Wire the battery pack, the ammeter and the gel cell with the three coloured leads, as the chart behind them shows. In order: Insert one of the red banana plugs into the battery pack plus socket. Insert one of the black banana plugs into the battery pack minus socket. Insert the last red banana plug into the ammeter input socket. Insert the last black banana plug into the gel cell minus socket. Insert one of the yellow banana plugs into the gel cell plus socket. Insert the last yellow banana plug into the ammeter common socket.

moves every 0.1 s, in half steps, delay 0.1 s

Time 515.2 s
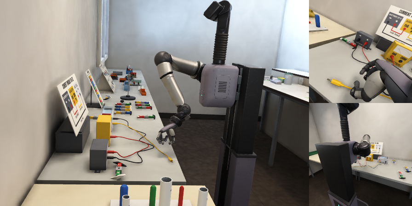C512 R525626577509590457401502485012t514522590i515557591m505536562r492534555e513529634

Re494542502
hold
hold
hold
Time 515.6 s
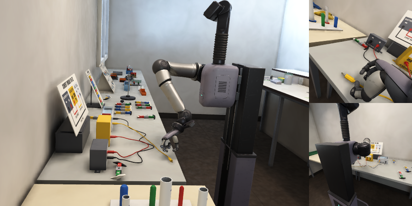C512 R529631572512591460404500471012t514522590i515557591m505536562r492534555e512538634

hold
hold
hold
R501500502
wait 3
R501512487e498526501
R501526476e496546501
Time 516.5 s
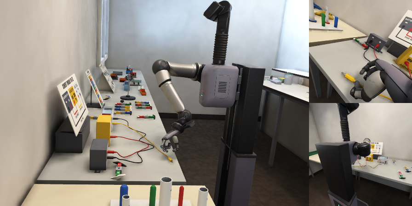C512 R529631572513591459404500471012t514522590i515557591m505536562r492534555e512538635

R501538474
R500542478501498502500e496572512
R501540487e498562511
R502532493e498546511
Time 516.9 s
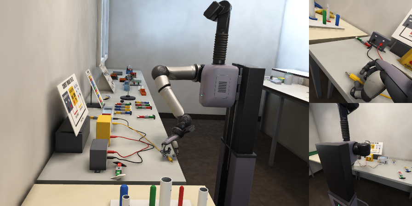C512 R529637568512591460405500470012t514522590i515557591m505536562r492534555e511546635

R501520497500500500500
hold
hold
hold
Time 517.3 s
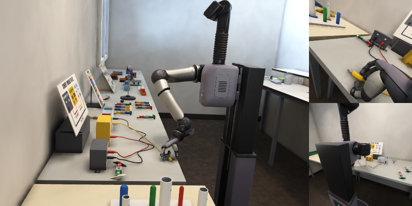C512 R529640567512591460405500470012t515522590i515557591m505536562r492534555e511551636

Rt500504501i500496501
R500500500
Ri500496500
Rt500503500i501495500
Ri501495500
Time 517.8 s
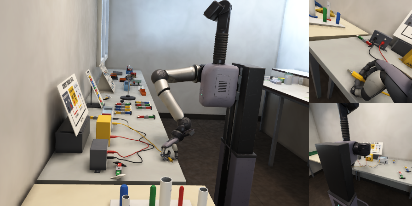C512 R529640567512591460405500470007t515525591i515553592m505536562r492534555e511551636

Rt499502500i500495500
Rt499502500i500495500
Rt499501498i500497498
R502502499t501508495i502492494m500500498r500500498
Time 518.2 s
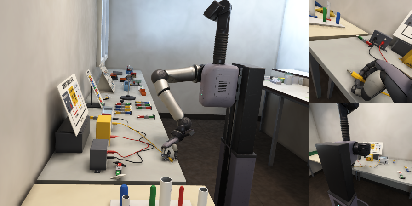C512 R528640568512591460405500470003t515527591i515549592m505536562r492534555e511551636

Rt501515491i503487490m500500497
Rt501511495i502490494r500500497
Rt501507498i501493498m500500497
Rt501506498i501494498m500500497r500500498
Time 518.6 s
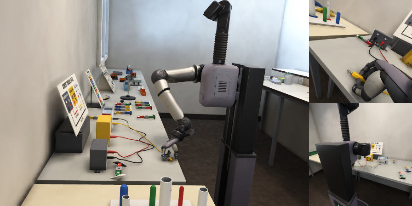C512 R529640567512591460405500470001t515528589i516547590m505536560r492534553e511552636

Rr500500498
Rm500500497r500500498
hold
Rm500500498r500500498
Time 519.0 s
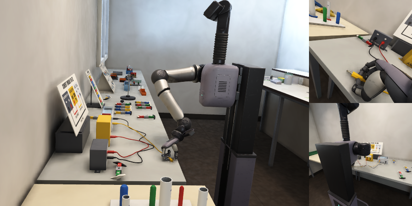C512 R529640568512591460405500470002t515528590i517547591m505537556r492534550e511551636

hold
Ri500493496m500501498r500497502
Rr500498503
Rr500498503
Rr500498503
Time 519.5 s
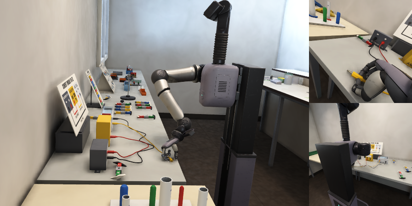C512 R529640567512591460405500470002t515528590i516547591m506537553r492532551e511551636

hold
Rr500498503
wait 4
R497478503500504500500
R494454507499510498500
R484420513499520496500
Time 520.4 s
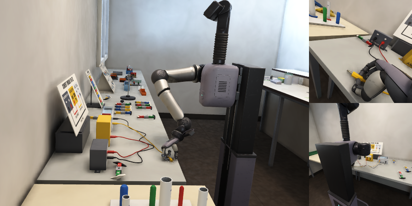C512 R529640568512591460404500471002t515528590i516547591m506537553r492529555e511551636

R475402523496530495500
R456406543495542491500
R438426563494554490500
R421454578493564488500
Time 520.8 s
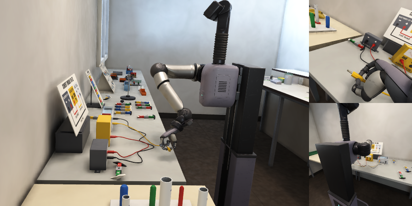C512 R525627571509590457401502484002t515528590i516547591m506537553r492529555e509542641

R413476585491568488500e487498589
R410492589491570488500e490504585
R409498591491572488500e495510581
R407498592491572488500e499506580
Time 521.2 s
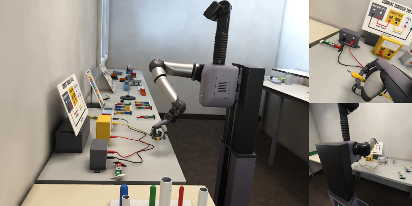C512 R511621583498587451402509519002t515528590i516547591m506537553r492529555e507539655

R409500591493572488500
R407500592493572488500
R409500591493572488500
R408498589491572488500
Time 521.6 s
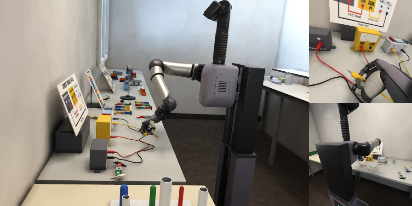C512 R496621598485586451418517555002t515528590i516547591m506537553r492529555e507540667

R408498589490572487500
R407498587490572487500
R410504584490572487500
R417520567491570488500
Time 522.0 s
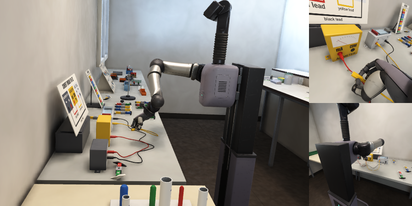C512 R481621612473585455447526581002t515528590i516547591m506537553r492529555e508540676

R426538548494566490500
R442550527495558491500e494550472
R457550510495546493500
R475536501496530495500
